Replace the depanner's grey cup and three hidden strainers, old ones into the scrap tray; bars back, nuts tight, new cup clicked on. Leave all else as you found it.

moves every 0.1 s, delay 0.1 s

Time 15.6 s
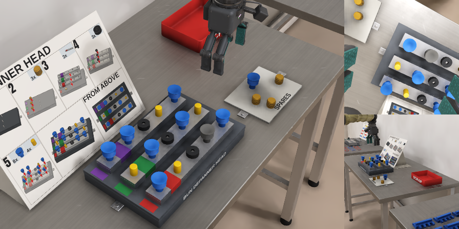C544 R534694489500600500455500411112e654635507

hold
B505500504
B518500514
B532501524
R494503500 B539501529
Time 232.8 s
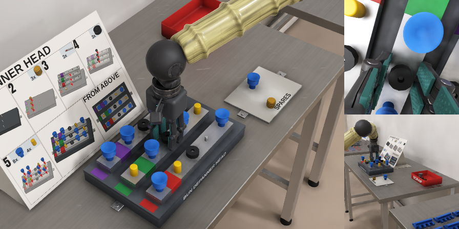C544 R502738468500600500416500554038e607652522

R500500499500459500500
R501500500500448499500e498520513
R500500500500447500500
R500501500500447500500e497520512
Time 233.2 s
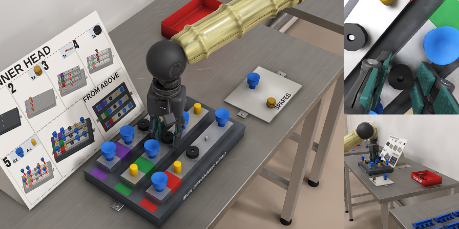C544 R502738468500600500400500499038e606660527

R500500500500447500500
R500500500500447499500e496518509
R500500499500447499500
R500500499500448500500e497517508
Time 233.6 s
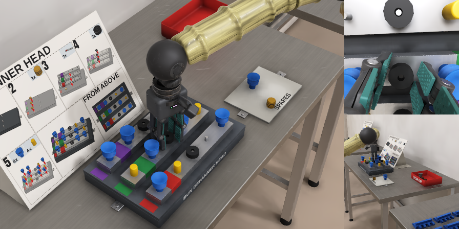C544 R502738468500600500439500421038e605667531

R500500500500448500500
R500500500500447500500e497516507
R500500499500447500500
R501500500500447500500e497515506
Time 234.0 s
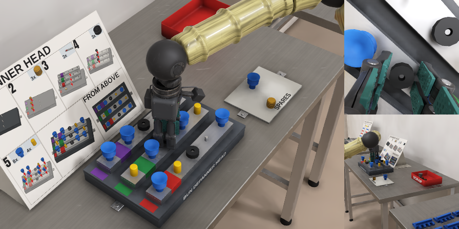C544 R502738468500600500513500401038e604673534

R500500500500447500500
R500501500500447499500e496514505
R500500499500448500500
R500500499500448500500e497513504
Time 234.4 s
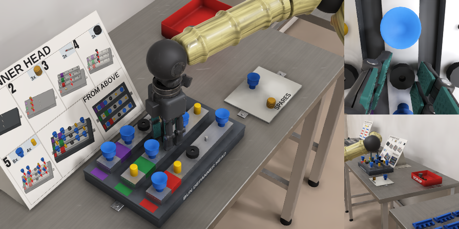C544 R502738468500600500574500432038e603679536

R500499499501447500500
R500500500500447500500e496513503
R500500500500447500500
R500501500500447500500e497512503
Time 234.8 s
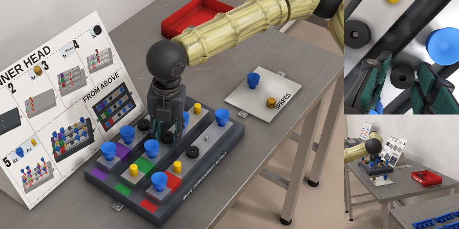C544 R502738468500600500600500505038e601684537

R500499499500447500500e497512503
R500500499500447499500
R500500500500448500500e497511502
R500500500500447500500
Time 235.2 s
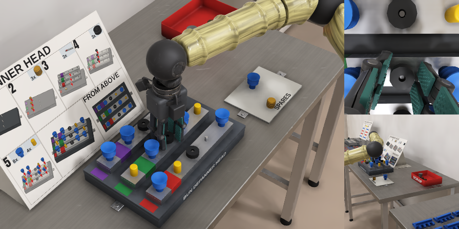C544 R502738468500600500559500581038e600689538

R500500500500448500500e497511502
R500499499500459500500
R500500499500480500500
R500500499500495500479
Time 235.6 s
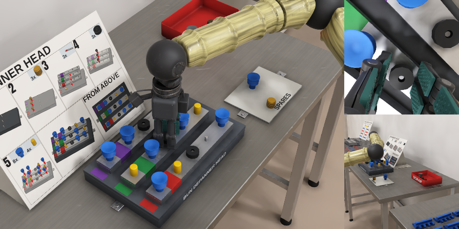C544 R502738468500600500507500600038e600692539

hold
R500500500
hold
R500500500500512500500
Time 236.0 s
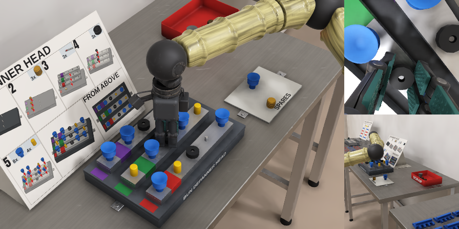C544 R502738468500600500506500600029e600692539

R500500500500533500500e501495499
R500500499500548500500
R500500499500553500500e502491498
R500500499500553500500
